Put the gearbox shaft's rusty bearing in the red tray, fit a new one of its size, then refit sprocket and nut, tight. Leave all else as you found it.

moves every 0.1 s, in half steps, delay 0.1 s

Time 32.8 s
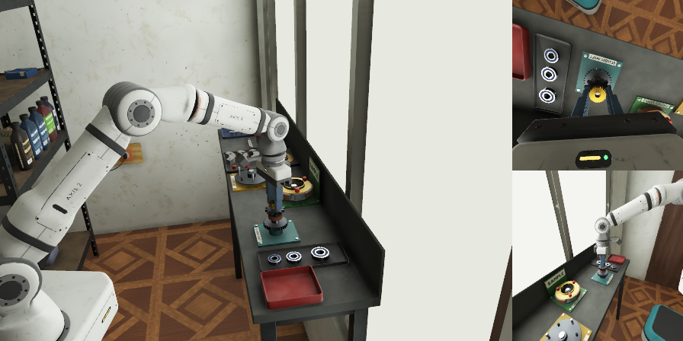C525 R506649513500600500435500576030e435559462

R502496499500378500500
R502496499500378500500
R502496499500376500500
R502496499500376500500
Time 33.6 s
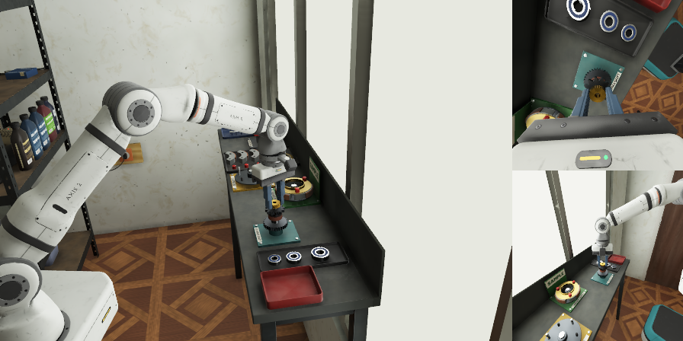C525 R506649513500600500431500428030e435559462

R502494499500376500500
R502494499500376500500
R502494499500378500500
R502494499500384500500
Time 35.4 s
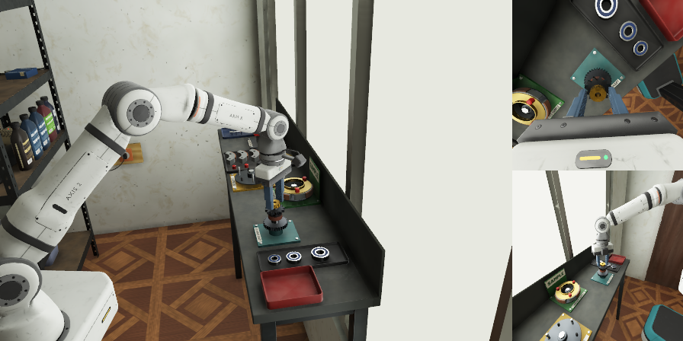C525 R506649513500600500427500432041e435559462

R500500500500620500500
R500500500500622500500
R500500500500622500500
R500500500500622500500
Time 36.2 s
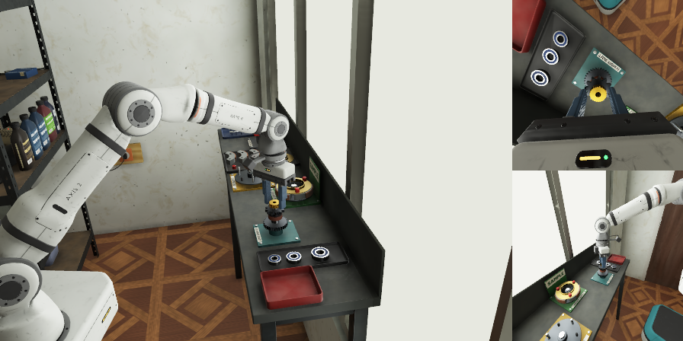C525 R506649513500600500440500580041e435559462

R499500498500622500500
R500500500500622500500
R500498500500622500500
R500500500500622500500
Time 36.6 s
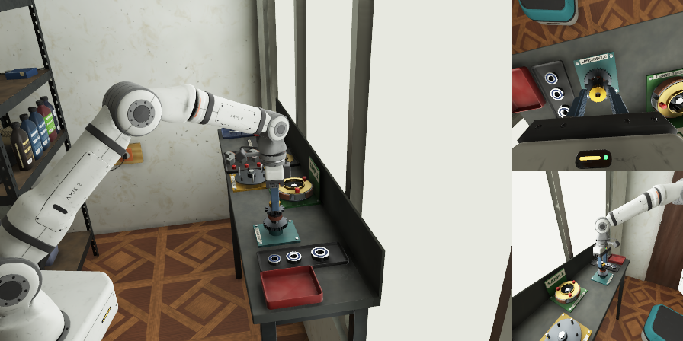C525 R506649513500600500519500598041e435559462

R500500500502622499500
R500500500502622499500
R500498500500620500500
R499500498500620500500
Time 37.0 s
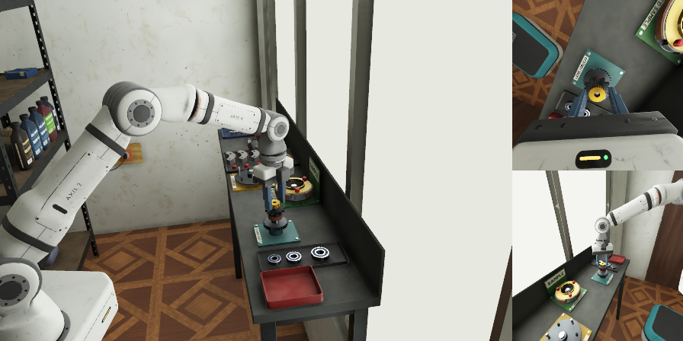C525 R506649513500600500586500551041e435559462

R500500500500622500500
R500500500500622500500
R500500500500622500500
R500500500500614500460
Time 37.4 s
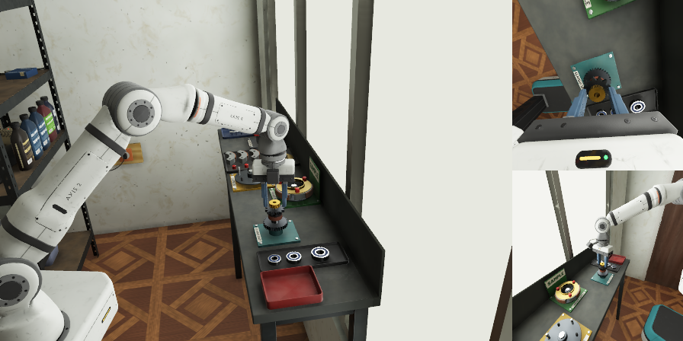C525 R506649513500600500596500471041e435559462

R497500499500574500500
R498498501500530500500
hold
R502500499500490500500
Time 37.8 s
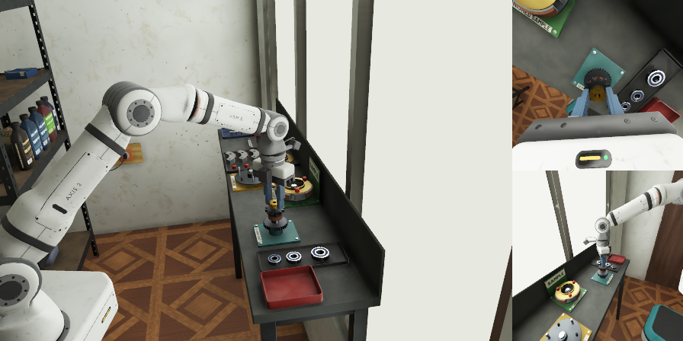C525 R506649513500600500574500433030e435559462

R502498499500452500500
R502498499500410500500
R502498499500384500500
R502498499500378500500
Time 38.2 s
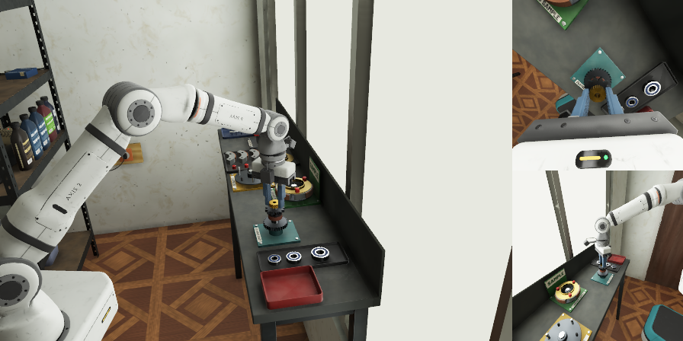C525 R506649513500600500595500467030e435559462

R502498499500376500500
R502498499500376500500
R502498499500378500500
R502498499500378500500
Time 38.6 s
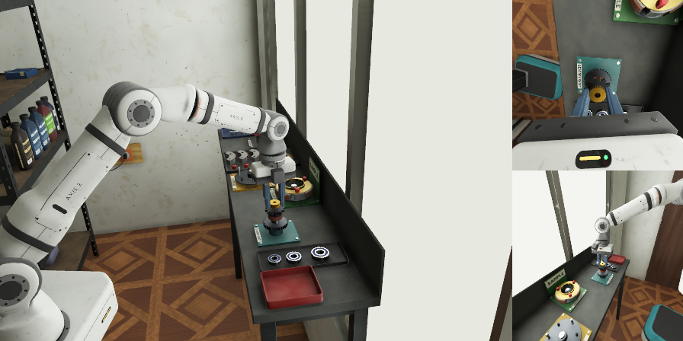C525 R506649513500600500592500539030e435559462

R502498499500376500500
R502498499500376500500
R502498499500376500500
R502498499500378500500
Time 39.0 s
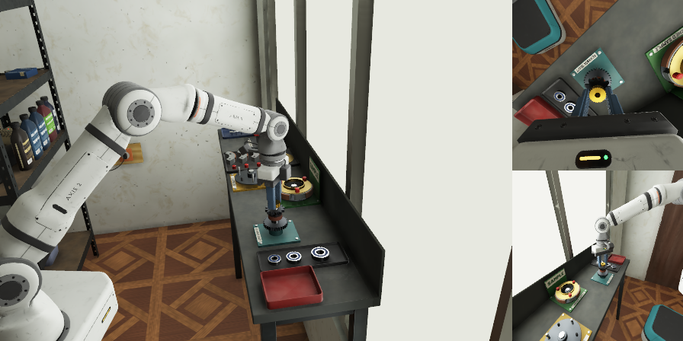C525 R506649513500600500523500597030e435559462

R502496499500378500500
R502496499500376500500
R502496499500376500500
R502496499500376500500
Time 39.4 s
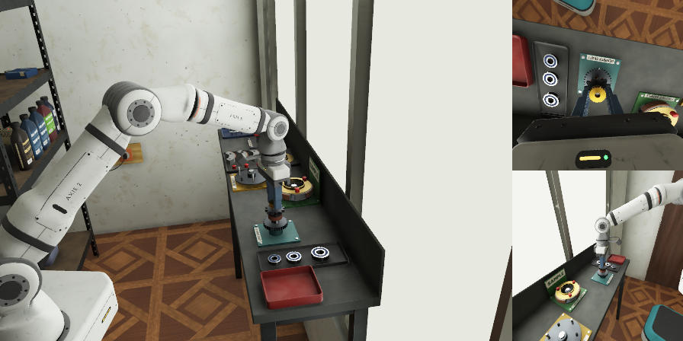C525 R506649513500600500443500582030e435559462

R502496499500378500500
R502496499500378500500
R502496499500376500500
R502496499500376500500
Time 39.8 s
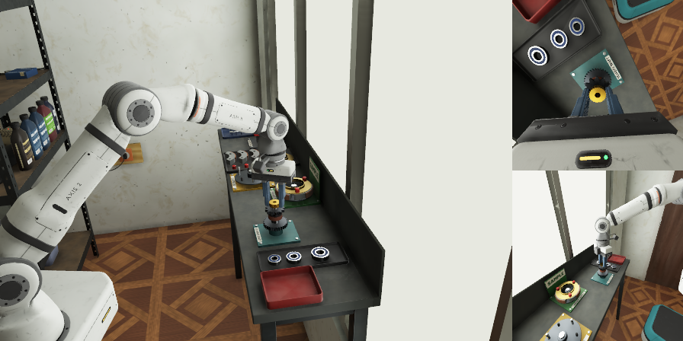C525 R506649513500600500401500513030e435559462

R502496499500376500500
R502496499500378500500
R502496499500378500500
R500496500500378500500
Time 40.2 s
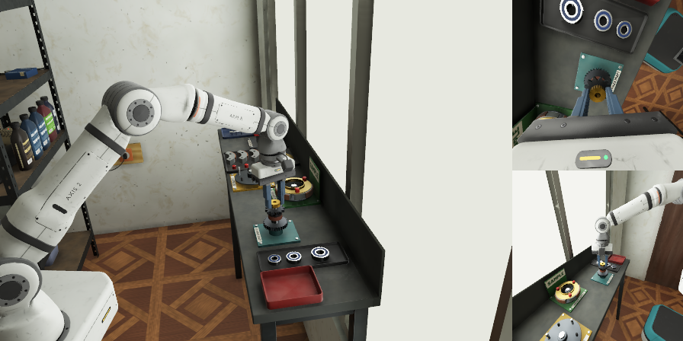C525 R506649513500600500424500435030e435559462

R500494500500376500500
R500494500500376500500
R502494499500378500500
R502494499500386500500
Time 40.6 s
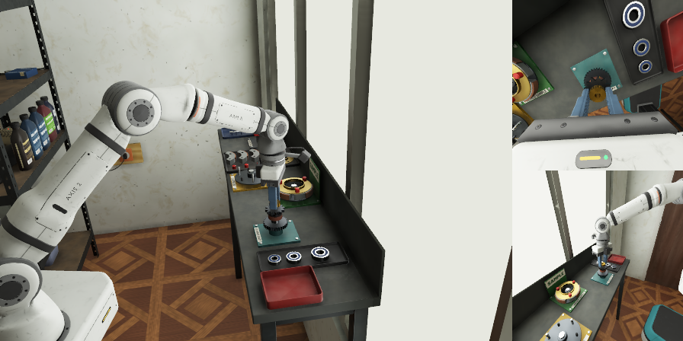C525 R506649513500600500498500400030e435559462

R502494499500426500500
R502494499500468500500
hold
hold
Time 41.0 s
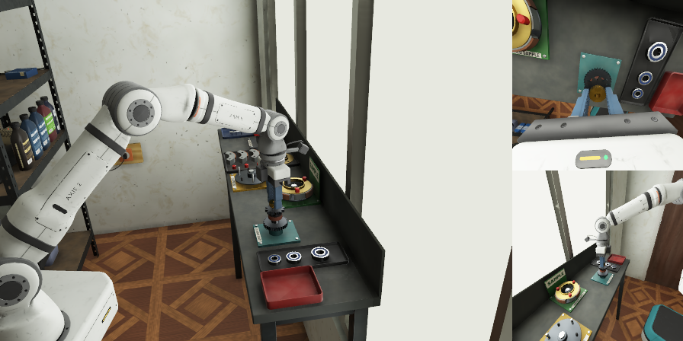C525 R506649513500600500541500409030e435559462

R502494499500502500511
R502496499500510500500
R502496499500544500500
R502496499499582498500
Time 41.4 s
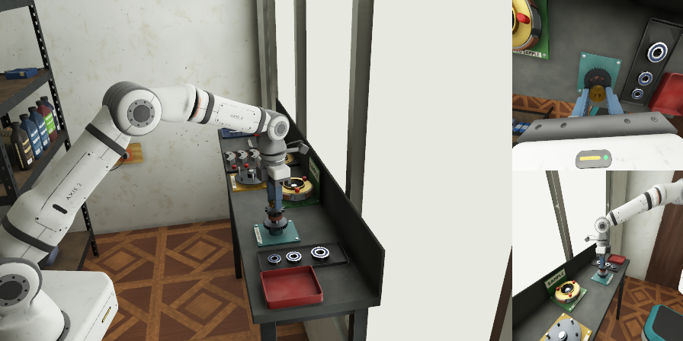C525 R506649513500600500540500408030e435559462

R502496499499606498500
R502496499500612500500
R499500498500612500500
R498502501500612500500
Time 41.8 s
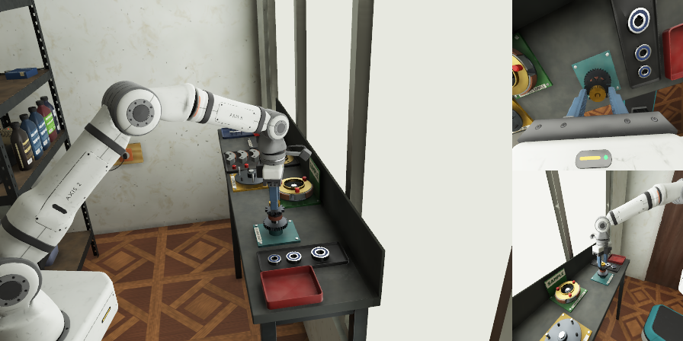C525 R506648513500600500468500405041e435559462

R498502501500610500500
R500500500500610500500
R500500500500610500500
R500500500500610500500
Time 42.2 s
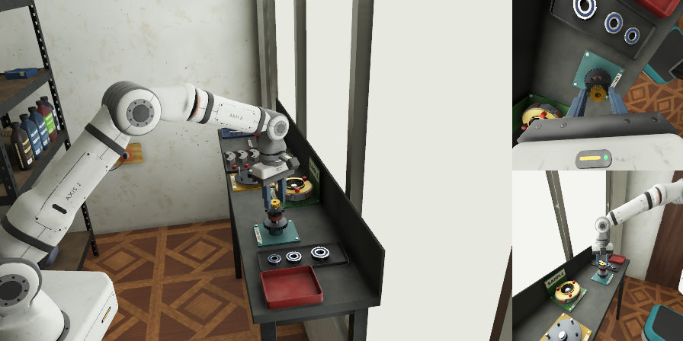C525 R506648513500600500412500453041e435559462

R498500501500610500500
R499500498500610500500
R499500498500610500500
R500500500500610500500
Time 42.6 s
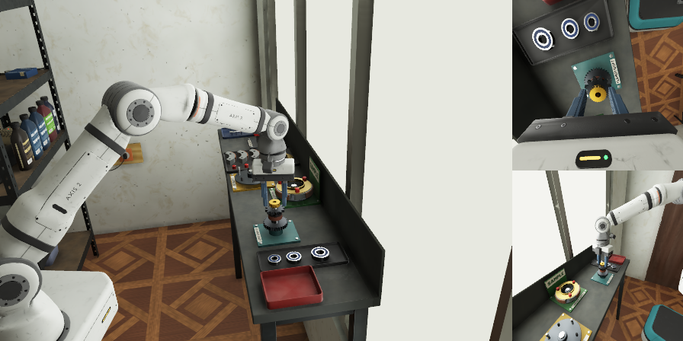C525 R506648513500600500402500518041e435559462

R500500500500610500500
R500500500501604502460
R500500500501568502500
hold
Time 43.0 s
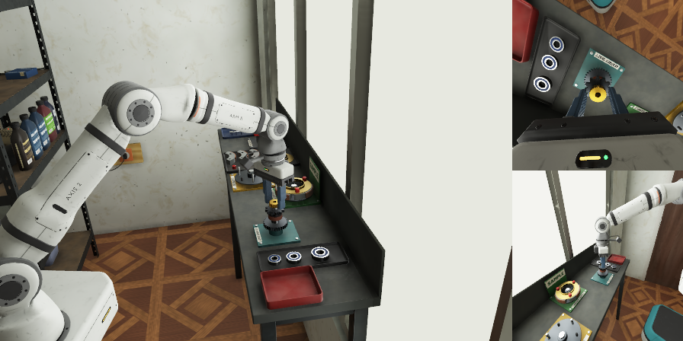C525 R506649513500600500446500584037e435559462

R500500500
R502500499500492500500
R502500499499456498500
R502498499499418498500
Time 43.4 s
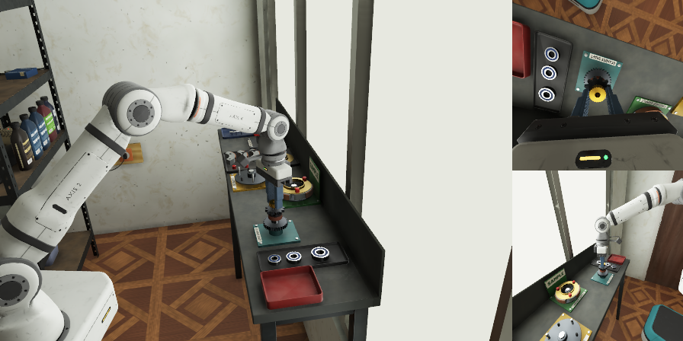C525 R506649513500600500447500585030e435559462

R502498499500394500500
R502498499500390500500
R502498499500388500500
R502498499500390500500
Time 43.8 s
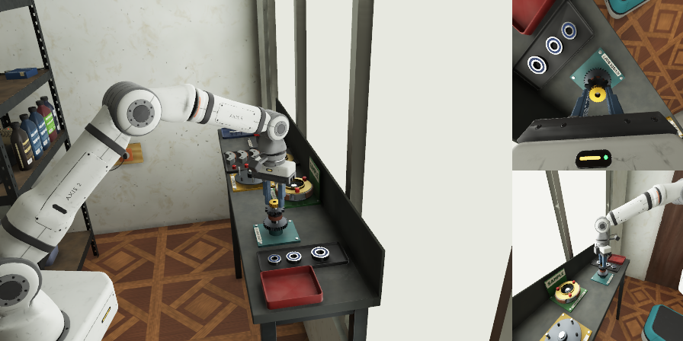C525 R506648513500600500405500530030e435559462

R502498499500390500500
R502498499500390500500
R502496499500388500500
R502496499500388500500
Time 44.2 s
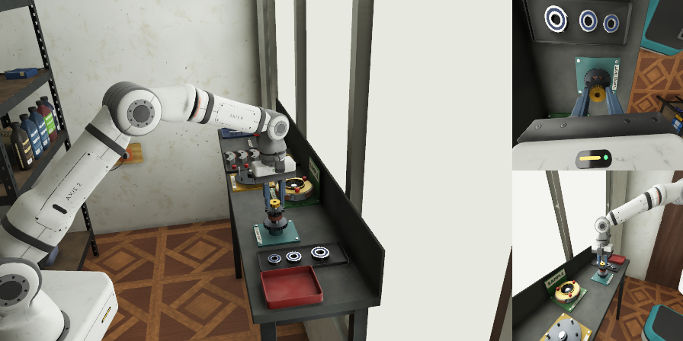C525 R506648513500600500410500457030e435559462

R502496499502388499500
R502496499502390499500
R502496499500390500500
R502496499500390500500
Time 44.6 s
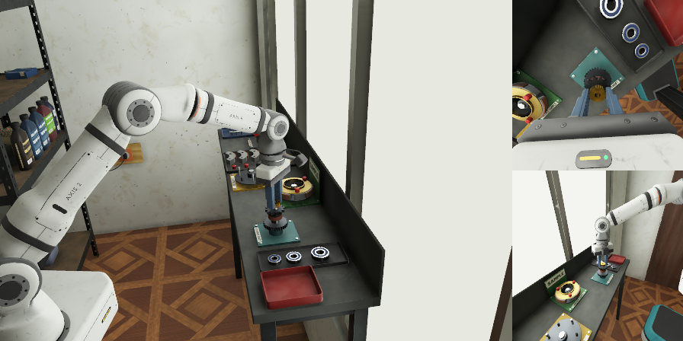C525 R506648513500600500465500406030e435559462

R502496499502388499500
R502494499502396499500
R502494499502432499500
R500498500500472500500
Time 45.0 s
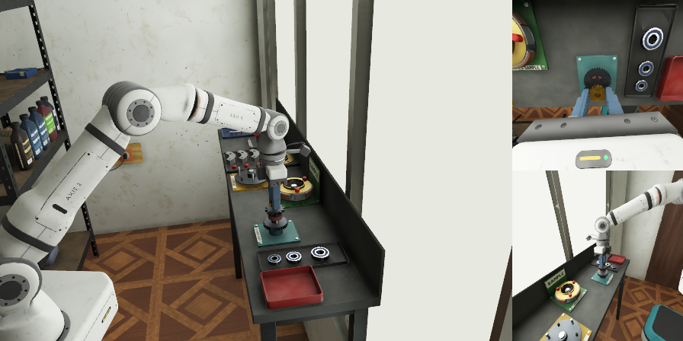C525 R506648513500600500536500407030e435559462

R500500500
hold
hold
R500484500
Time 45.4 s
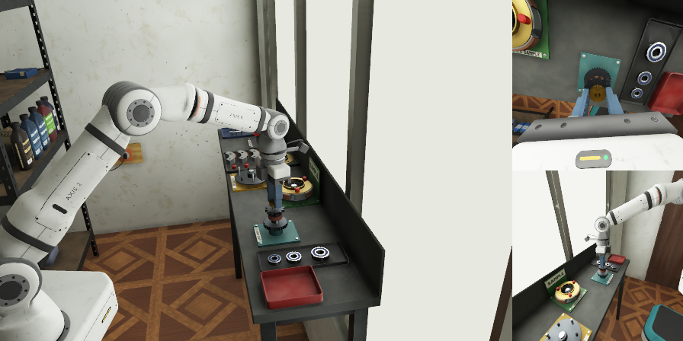C525 R506648513500600500540500409030e435559462

R499472506
R489466522
R478476545500498500500
R467494572500496500500
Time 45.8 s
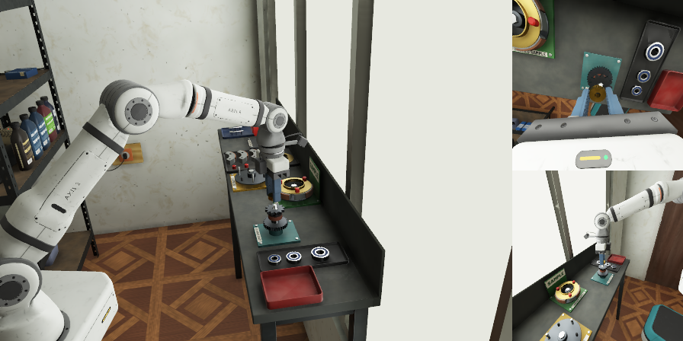C525 R504643517500600500541500409030e433558463

R459516592500494500500
R455534600500492500500
R455544600500490500500
R456552594500488500500
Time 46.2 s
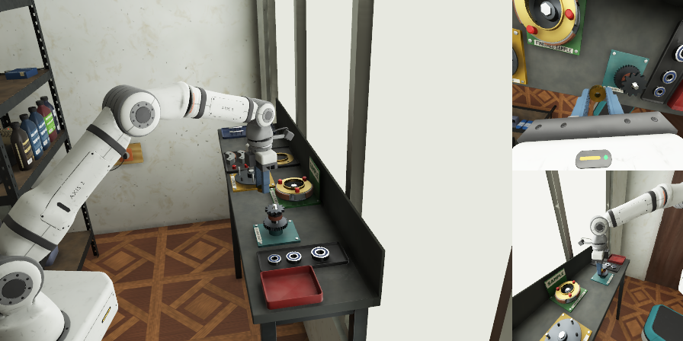C525 R496648536500600500545500411030e431565474

R457558593502490499500
R459564589502490499500
R462568582502492499500
R471570564500494500500
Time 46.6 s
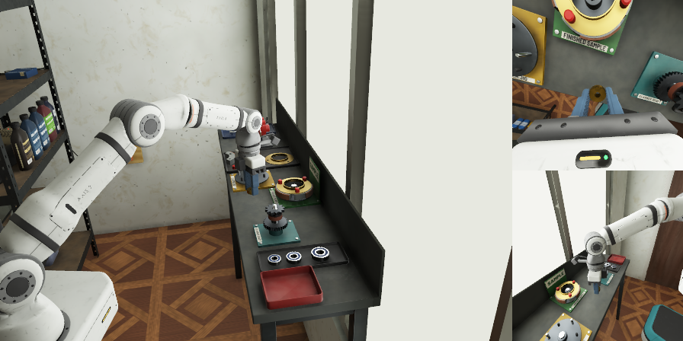C525 R488660554500600500552500414030e430577485

R479566544500496500500
R490550521
R496534508
R500516500
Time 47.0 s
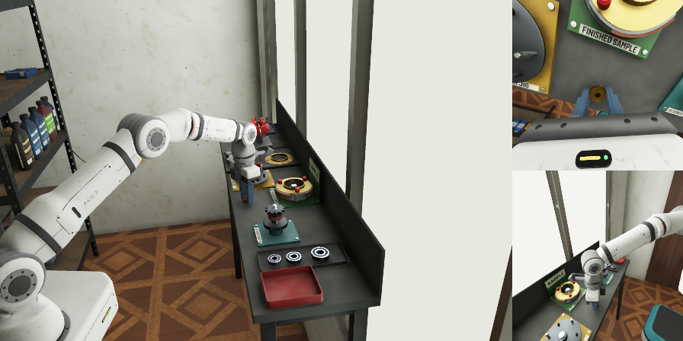C525 R485671560500600500553499415030e430585490

hold
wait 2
R500502500500500500513
hold
R500502500
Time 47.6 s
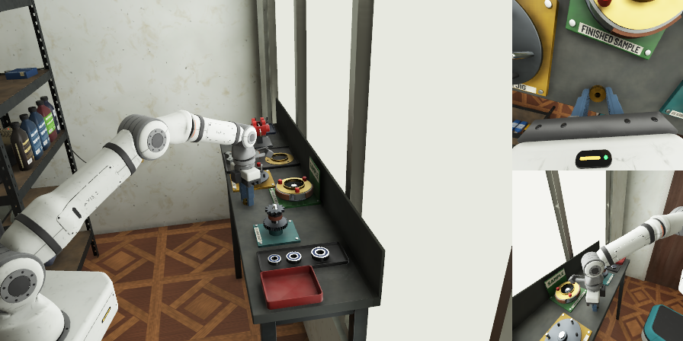C525 R485672560500600500553500415033e430585490

hold
hold
hold
hold
R500482500500500500523
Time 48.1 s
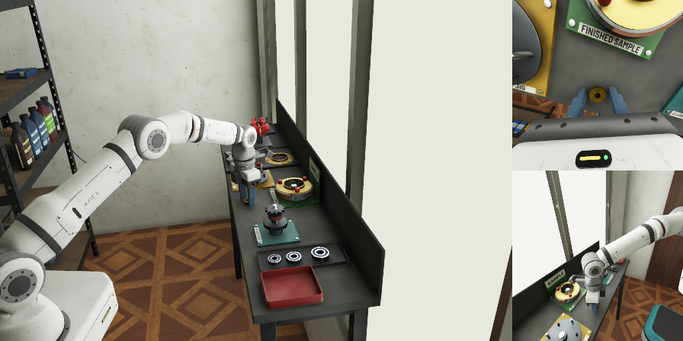C525 R485672560500600500553500415043e430585490

R501464497
R507440485501502497500
R513430469503506493500
R521430454504514485500
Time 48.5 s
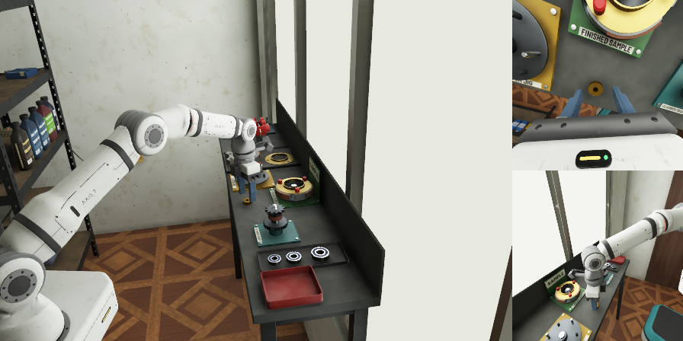C525 R486662557502600500552499414065e429578487

R526440446505520475500
R529452443506524469500
R528458446507526468500
R528462446507526468500
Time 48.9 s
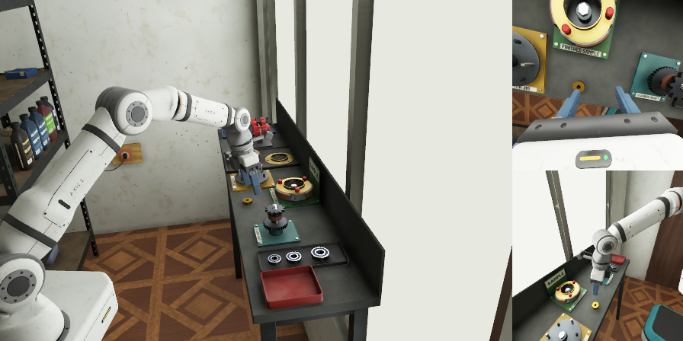C525 R492652546521598503537495407066e423562478

R528466449507526468500
R528470449507526468500
R528472449507526468500
R527472447506524467500
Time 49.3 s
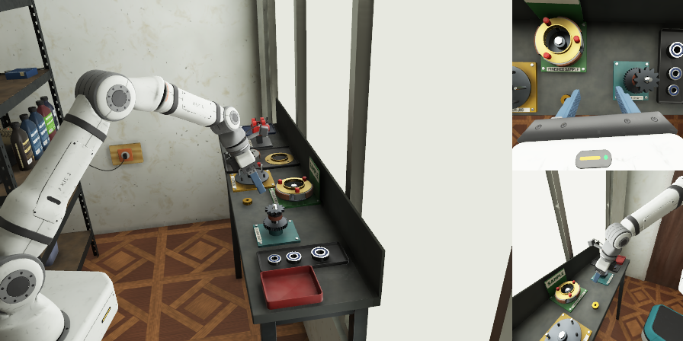C525 R497646536542590502518494402066e418552471

R527472445506524467500
R528474439506526469500
R530478435506526469500
R531486432506526469500
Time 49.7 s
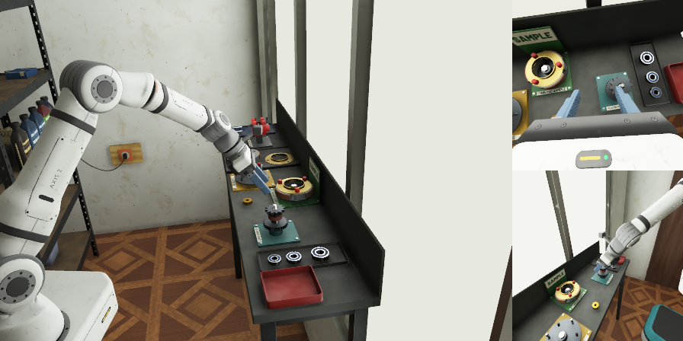C525 R503641524561579497500496400066e415547466

R530494431505522472500
R524510447505514482500
R514520468502508492500
R505518489
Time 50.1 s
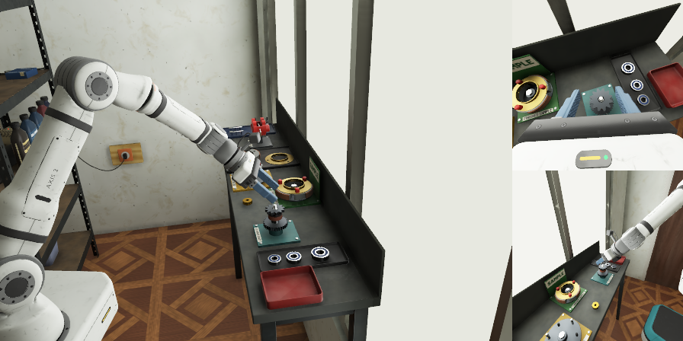C525 R508641514570571493490500401066e415545463

hold
R499500498
hold
R500500500
hold
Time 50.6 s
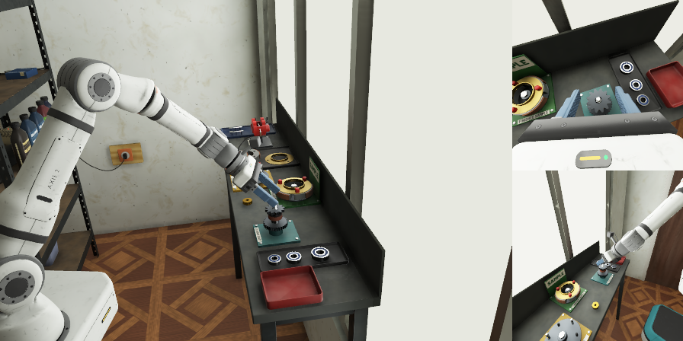C525 R508643513571570492489500401066e416546463

hold
R498512501
R498524501
R498538501
R500542500
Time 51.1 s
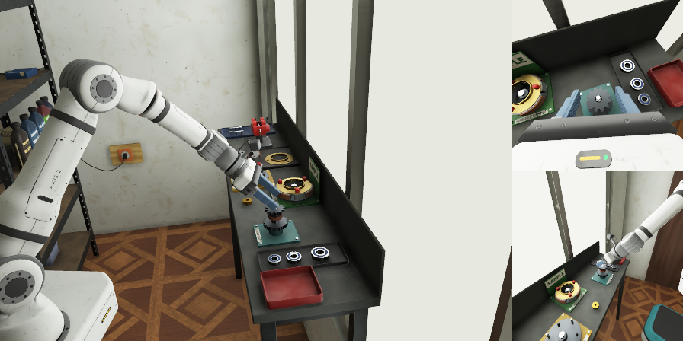C525 R508647513571570492489500401066e417548465

R500538500
R500528500
R500514500
hold
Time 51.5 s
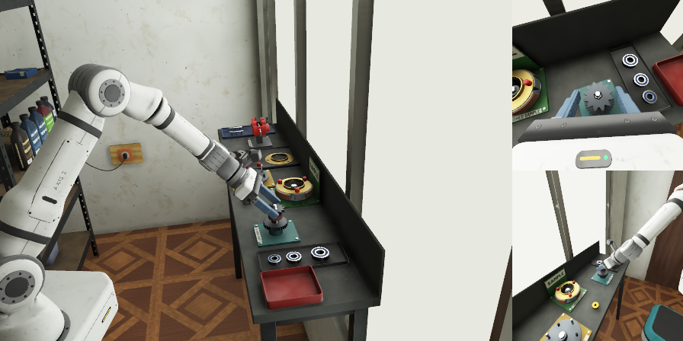C525 R508653513571570492489500401066e419550467

hold
R499500498500500500460
R499500498500500500460
R500500500500500500460
R500498500500500500460
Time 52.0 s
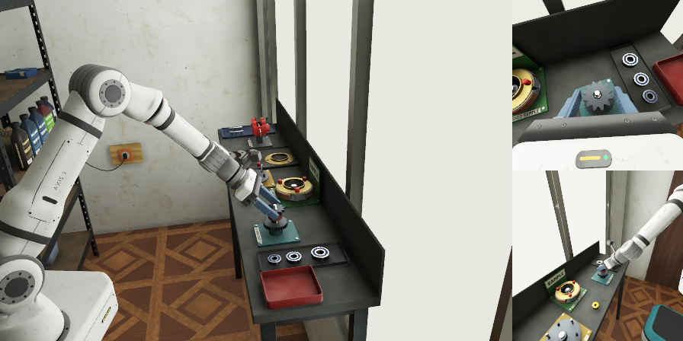C525 R508653513571570492489500401053e419550467

R500500500500500500490
R500500500500500500490
R498500501500500500490
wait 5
R500486500
R500470500
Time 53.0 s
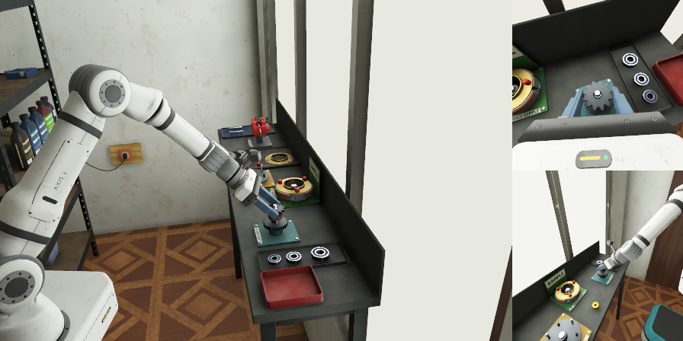C525 R508653513571570492489500401052e419550467

R500450500
R498442504
R488452518
R476472539
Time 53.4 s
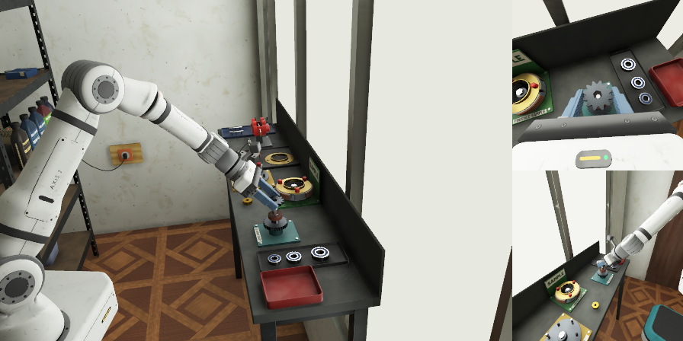C525 R508644514571570492489500401052e415546464

R460502562
R453526576
R451548580
R453562576
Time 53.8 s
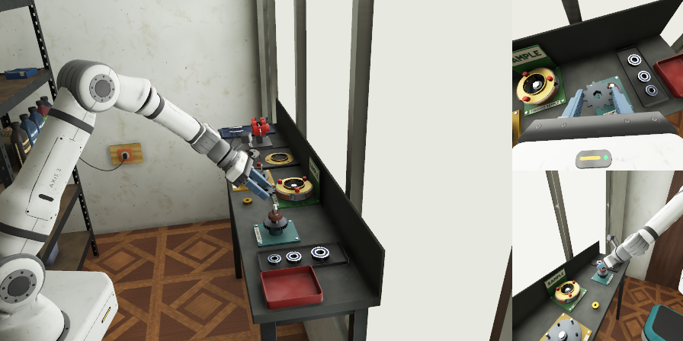C525 R500645526571570492489500401052e413551472

R458576563
R468584552
R480582534
R490572517
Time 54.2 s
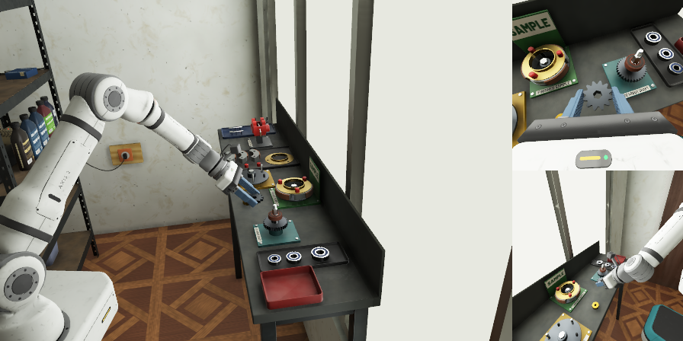C525 R493659537571570491489499401052e413558482

R495552506
R498534501
R500516500
hold
